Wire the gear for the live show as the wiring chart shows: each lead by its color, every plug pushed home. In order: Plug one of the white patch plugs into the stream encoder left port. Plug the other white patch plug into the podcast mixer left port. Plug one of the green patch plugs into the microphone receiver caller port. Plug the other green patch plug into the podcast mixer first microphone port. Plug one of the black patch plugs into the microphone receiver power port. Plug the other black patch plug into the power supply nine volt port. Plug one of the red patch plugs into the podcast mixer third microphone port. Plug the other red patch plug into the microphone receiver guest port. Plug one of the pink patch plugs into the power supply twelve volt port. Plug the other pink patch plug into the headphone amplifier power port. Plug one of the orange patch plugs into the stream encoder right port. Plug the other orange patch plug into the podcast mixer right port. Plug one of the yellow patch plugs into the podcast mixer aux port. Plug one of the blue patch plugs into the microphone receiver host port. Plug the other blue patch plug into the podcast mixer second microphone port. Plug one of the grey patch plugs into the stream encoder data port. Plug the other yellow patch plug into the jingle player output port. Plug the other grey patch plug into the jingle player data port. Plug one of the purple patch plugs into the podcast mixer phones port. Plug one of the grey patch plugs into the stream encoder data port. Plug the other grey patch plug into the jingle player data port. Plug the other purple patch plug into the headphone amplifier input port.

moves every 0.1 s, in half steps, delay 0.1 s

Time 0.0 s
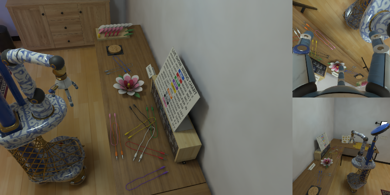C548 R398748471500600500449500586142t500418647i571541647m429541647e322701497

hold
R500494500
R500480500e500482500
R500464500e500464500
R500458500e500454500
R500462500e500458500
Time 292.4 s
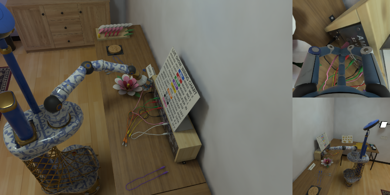C548 R528824572560579511555470422001t500491633i506503630m493506634e414755545

R510498502t500510493i491495494m514490488
R512500502t500512492i490495493m515490487
R512500502
R514500503
R516500502
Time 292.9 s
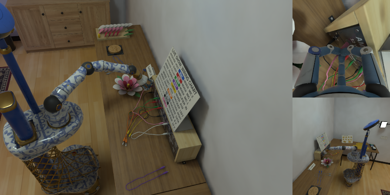C548 R529824572560579511555470422000t500491633i505502630m492506634e415756544

R518502501
R516502502
hold
hold
hold
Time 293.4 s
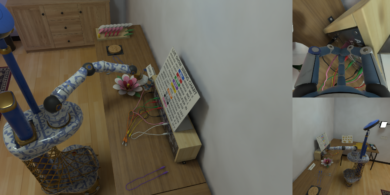C548 R530824573560580511555470422000t500490633i505502630m492506634e416757544

hold
hold
hold
hold
hold
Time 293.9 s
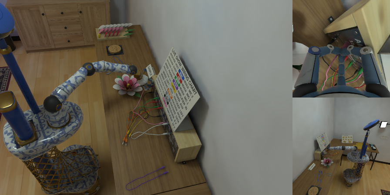C548 R530824573560579511555470422000t500490633i505502630m492505634e416757544

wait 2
R506500498t500508496i495497497m511492491
R501500497t500490507i511507509m494502505
R498500496t500472512i530518516m473515512
R497500497t500468512i533520513m467518511e496504506
R485494495t500472506i533519509m472516507
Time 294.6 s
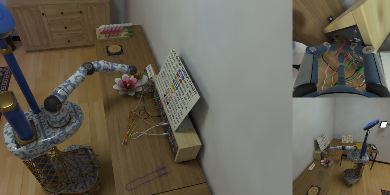C548 R529824572560579511555470422041t500467645i519510641m472516645e414756545

R471480493i533519505m486508502
R446464486499500503500i531518502
R422458481499502507500i523514499
R407454470498506510500i504502500
R409458458498514510500i491495501
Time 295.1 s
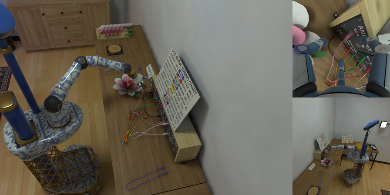C548 R513816567558581510554471421089t500452646i554532646m459524647e400741547

R437472448498526505500i488493501e435478514
R463486442499536503500i491495500e455510521
R482498441499540503500
R488500440499540503500
R488502440498540501500i499499500
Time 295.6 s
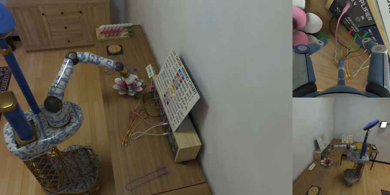C548 R503812552557582494530472409080t500452646i542525647m459524647e389741551

R487502443498540501500
R488504440498542501500
R490504439498540501500
R488504440498540501500
R488506440498540501500
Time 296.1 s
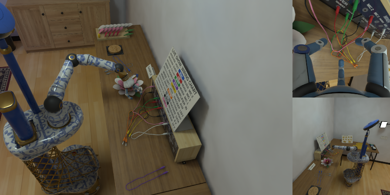C548 R500813536551582474496472404080t500452646i542524647m459524647e388748554

R489508442498540501500
R489508442500538500500
R488510440500540500500e519534505
R489512442500540500500
R489514442499540503500
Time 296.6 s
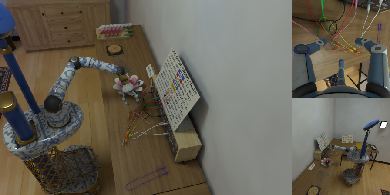C548 R496816519537582457459473413080t500452646i542524647m459524647e392756555

R488514440499538503500
R489516442500538500500
R487518443500540500500
R489518442498540501500
R489520442498538501500
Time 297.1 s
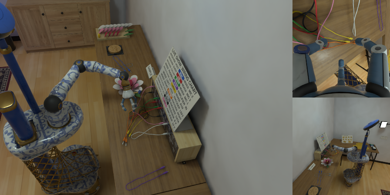C548 R492820505521582447434472430080t500452646i542524647m459524647e400761554

R489520442500538500500
R486522441500540500500
R489522442501540502500e546528481
R489524442501538502500
R489526442500538500500
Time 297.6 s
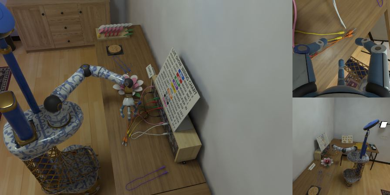C548 R489825489501583444414472457080t500452646i542524647m459524647e411768549

R487532438500538500500
R487544438500530500500
R488556440500520500500
R490552454500510500500
R492540471
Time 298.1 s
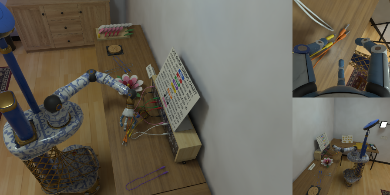C548 R485837474488583445406472479080t500452646i542524647m459524647e420774543

R496522484
hold
hold
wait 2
R492500492502500504500
R482500484502500510500
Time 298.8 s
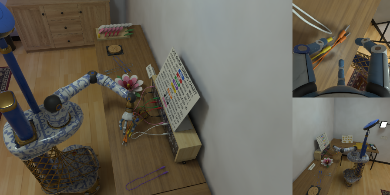C548 R485840472488583445406472479080t500452646i542524647m459524647e421775543

R471498473503500516500
R464498465505500522500e516500487
R463504463505500522500
R469512467504500520500
R480520478
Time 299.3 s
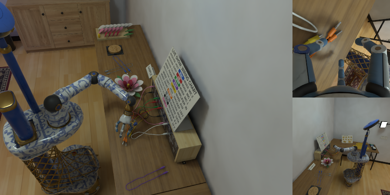C548 R476841465475581448412458477080t500452646i542524647m459524647e425775539

R492522490
R497514499
hold
R500500500
R500500500
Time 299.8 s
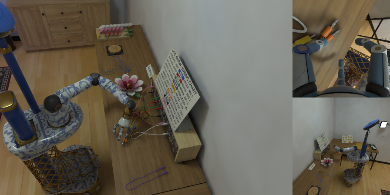C548 R474844463472581448413455477080t500452646i542524647m459524647e425776539

hold
R500504500
R500510500501500502500
R500512500
R500496500500500500500
R497494499t500498501
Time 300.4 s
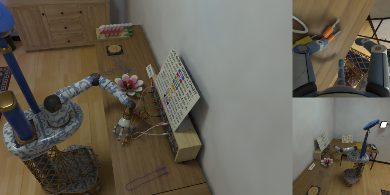C548 R474845463472581448413456477079t500454646i542524647m459524647e425776539

hold
hold
hold
hold
R486508502501502502500
R472516505
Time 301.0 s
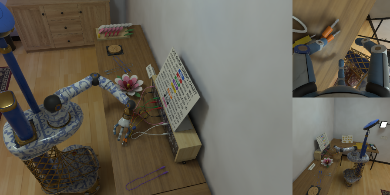C548 R473845463472581449413455477080t500452647i542524647m459524647e425776539

R462514507
R460504508
R462500507
R466500506
R480500504
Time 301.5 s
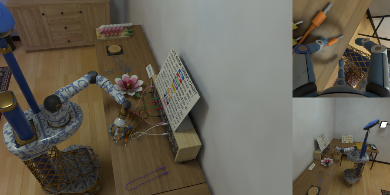C548 R464847465472581449413455478080t500452647i542524647m459524647e419775544

R492500501
hold
Rt500501500
hold
hold
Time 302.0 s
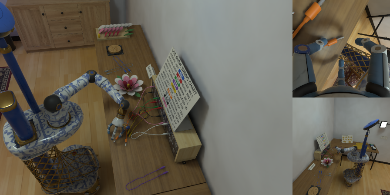C548 R463847465471581449413455478080t500452647i542524647m459524647e418775545

hold
R500486500
R503472501
R514470512499500492500
R529478523496500484500e482502514
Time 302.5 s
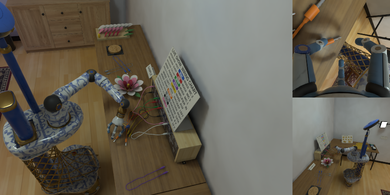C548 R464842466473581449413457478079t500452647i542524647m459524647e417772545

R537490530493500479500
R536498528493500479500t500499500
R527502523497500482500
R518502516499500487500
R510502509500500494500
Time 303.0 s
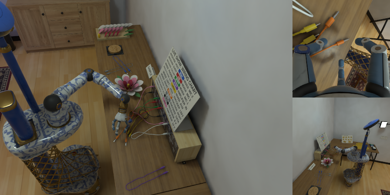C548 R472842472486583445407470479080t500452647i542524647m459524647e413775548

hold
hold
hold
R497504493500510500500t500506498i495497498m505497497
R495510487500520500500t500510493i490494492m510494491
R496514484500524500500t500512490i490494490m510494489
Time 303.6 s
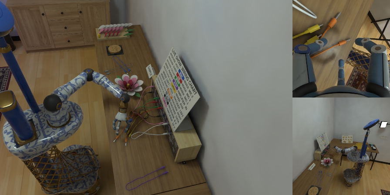C548 R472842472484583446406471484073t500455646i539522645m462522645e415776547

R495514487500522500500t500512488i489494488m511494489
R495512487500522500500t500511492i490495492m510495493
R495508487499520498500i491495496m509495497
R495508489499518498500i495497499
R496508491500516500500t500502500i496497500m504497500
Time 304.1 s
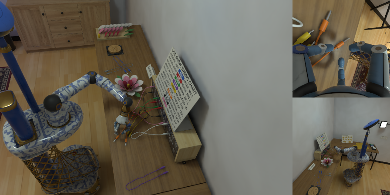C548 R470845468474582450404472503037t500472633i523513632m478513633e420778543

R497508493500512500500t500503500i497498500
R498510494500510500500t500500501i499500500
R498512496t500501499i495497498m505497498
R499514498500504500500t500502500i499500500m501500500
R499514498t500503499i498498499m503499499
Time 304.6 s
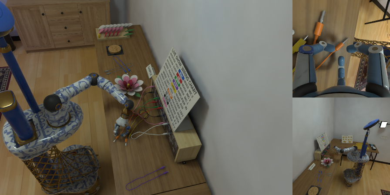C548 R470848467470582452405472512028t500474632i518511632m482510632e423779541

R499514498t500507497i494496496m506497496
R500514500t500501500i499500500m499500500
R500512500t500500501i503502502m497502501
R500508500
hold
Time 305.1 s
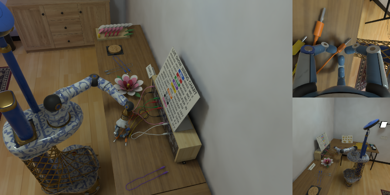C548 R469852467469582452405472512025t500478632i517510632m483510632e423781540

hold
hold
R500502500
R500506500
R500508500e501514497
R500508500
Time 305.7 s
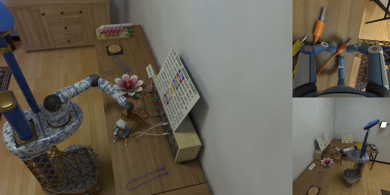C548 R470853467469582452405472512028t500478632i519511633m482511632e423782540

R500508500
R500510500
R500500500
Rm499500501
Rt500499501
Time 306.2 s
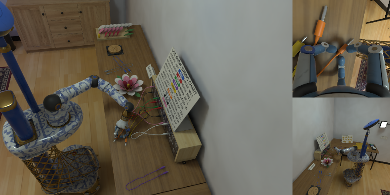C548 R470854467470583452405472512028t500478632i519511633m481511633e423783540

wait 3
Rt500501501i499500500m501499500
R500504500t500505500i496497500m505497500
R498506501
R497508499t500505500i496497500m505497500
R497508499t500504500i495498500m505497500
R497508499t500504500i495498500m505497500
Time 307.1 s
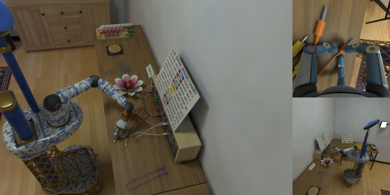C548 R470854467470583452405473512017t500483633i515508633m486508633e423783540

R497508499t500504500i498499500m504497500
R498510501t500504500i499500500m500500499
R499510498t500502500
Rt500502498i494497497m505496496
hold
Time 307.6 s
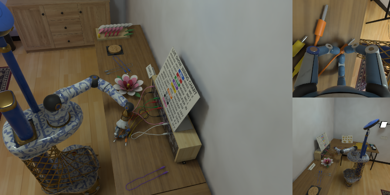C548 R470854467470582452405472512012t500487632i515508632m489507632e423783540

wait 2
R499506498
R499500498
R499492498i497499500
R499484498
R499474498t500503498i497499499m504497497
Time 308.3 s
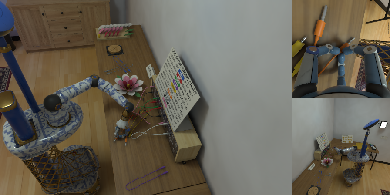C548 R470853467470583452405472512007t500487632i510506631m492505631e423782540

R500466500t500504498i497498498m504497497
R500458500i497498498m505497497
R500450500t500504498i497498499m506496497
R499444498t500505497i496498498m507495495e499474503
R500438500t500504498i499499500m505495497e502474504
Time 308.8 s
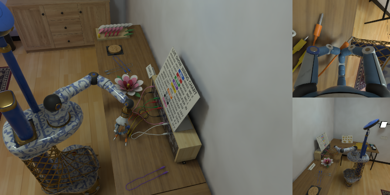C548 R470841467470583452405472512003t500489632i507504629m493506632e422775541

R500440500t500505498i498499500m506495496
R500446500t500506497i497498499m507494495
R499462498t500505497i497499499m506494495
R501474497t500506497i496498498m508493494
R500488500t500507496i495498497m509492493
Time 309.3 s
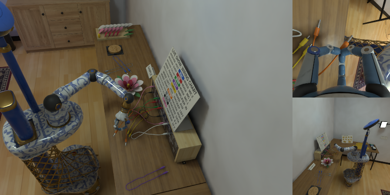C548 R470829467470583452405472512001t500490632i506503629m493506633e422769542

R500496500
Rt500507496m510492492
hold
hold
R506496498500494500500t500507495i494497496
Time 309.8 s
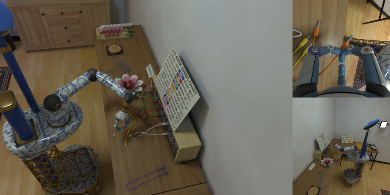C548 R470829467470582452405472512001t500490633i506503630m493506633e422769542

R513492495500486500500
R520486491498476501500
R525482487498468501500
R530480488498464501500t500508495e492494506
R530480488498464501500e487496510
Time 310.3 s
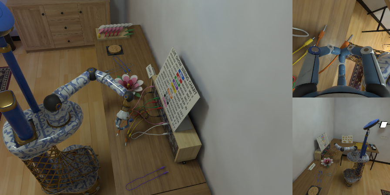C548 R475825464480582446405471491001t500490633i506503630m493506633e420767543

R530480488497462499500
R531480485497462499500
R531482485496462500500i493497495m511491490
R531482487496462500500i494497496m510491491
R531482487497462499500t500509494i493496495m512491490
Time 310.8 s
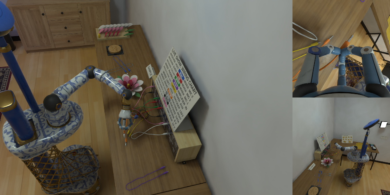C548 R484820460499580440413470461001t500491633i506503630m493506633e418763544

R531484487497462499500i491496494m513490489
R531486487497462499500t500511492i490495492m514489487
R530486488497462499500
R531486487497460497500
R531488485497460497500
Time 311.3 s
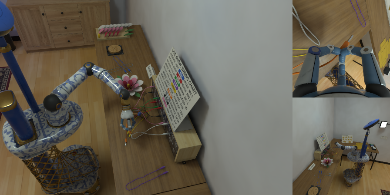C548 R493816457520579442432469434001t500491633i506503630m493506634e417754543

R531490487499462498500e503454481
R531492487499462498500
R531492487498462496500
R530494488498462496500
R530496488499462498500
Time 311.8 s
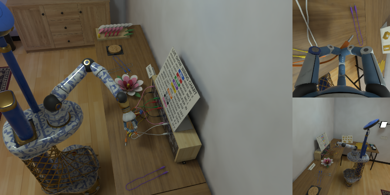C548 R502814454540577451457468415000t500491633i506503630m493506634e419739535

R530496488499462498500
R531496487498460496500
R532496489498460496500e512406380
R531496487500462496500e511424381
R532496489500462496500e513458408
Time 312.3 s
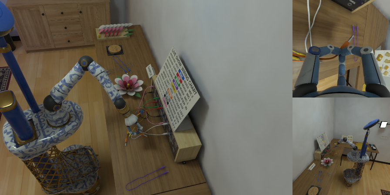C548 R511814450557576468490467406000t500491633i506503630m493506634e422718510

R531498487498460496500e520492448
R532502489500460496500e528518479
R534502488500460496500e534526483
R533504486500460496500e536526476
R532506484501460497500e536528467
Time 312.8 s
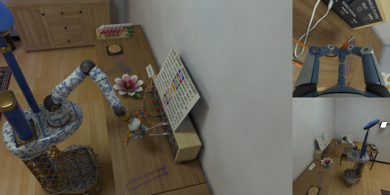C548 R519815448566574486519466408000t500491633i506503630m493506634e429720501

R533510486501462497500
R539526490501464497500
R548544495501466497500
R552558500501476497500
R550564505501486497500
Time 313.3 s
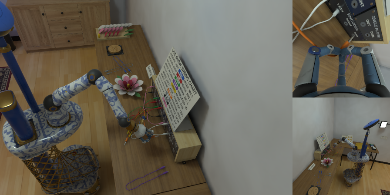C548 R530823446568573506544466417000t500491633i506503630m493506634e440732491

R543564510
R541566511502496499500
R540564512
R537560511
R532552510
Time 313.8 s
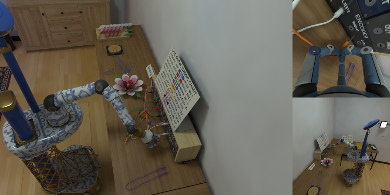C548 R541839449568573509547466418000t500491633i506503630m493506634e448747487

R523540508
R512522504
Rt500509493i492496494m513490489
Rt500508495i494497496m511491491
R498502501
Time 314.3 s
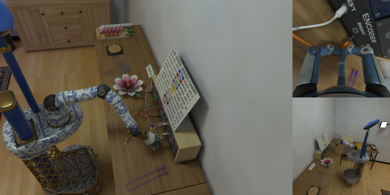C548 R544845450568573509547466418000t500491633i506503630m493506634e449752486

R501502502
R505500502499498503500i493497495
R510500502497496503500
R512500502498496505500
R510500502500496504500
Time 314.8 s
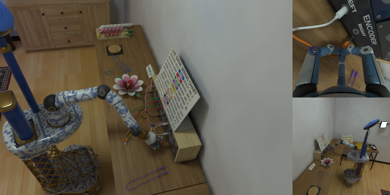C548 R546845450566575509549466420000t500491633i506503630m494506634e450754486

R510498504500494504500
R512500504500494504500
R512502502499496503500
R509500501
R507498501
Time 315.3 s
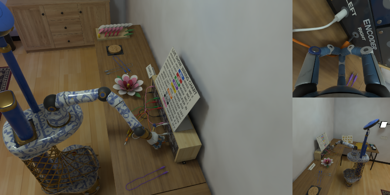C548 R549845451563576511553467422000t500491633i506503630m494506634e451756484

R507500501
R509502501
R507502501
R507500501
R507500501
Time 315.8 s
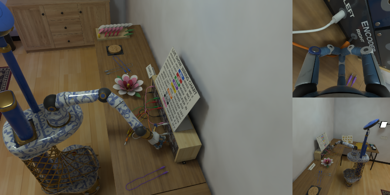C548 R550845451564576511553467422000t500491633i506503630m493506634e451758483

R507500501
hold
hold
hold
R503498501
R507496501
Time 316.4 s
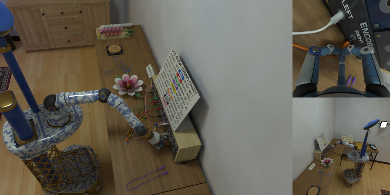C548 R551845452564576511553467422000t500491633i506503630m493506634e451759483

R510498502
R512498504
R512498504t500509494m512491490
R515500505t500510493i491496494m513490489
R514502503t500511492i490495492m514490487
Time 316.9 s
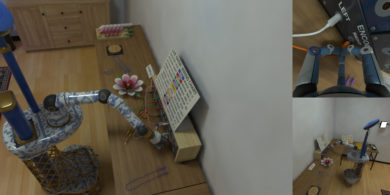C548 R554845452564576511553467422000t500491633i506503630m493506634e451761482

R514500503m515489487
R515498505m515489486
R515500505
R518500506
R518502506
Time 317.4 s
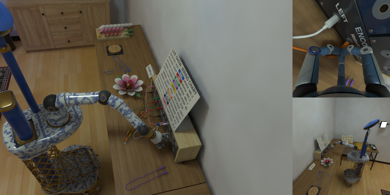C548 R556845453563576511553467422000t500490633i505502630m493505634e452762481

R513502505
R512502504
R512502504500498500500
R513502505
hold
